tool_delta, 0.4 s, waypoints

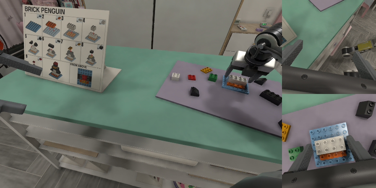R 400 306 448, 22 88 42, 89 0 -46, 75. L -241 174 219, 75 62 24, 25 7 -97, 110. Base. Camera 356, 0 67 75, 100 0 0

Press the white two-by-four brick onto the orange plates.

R499435459500500500474 L499500500 B500500501
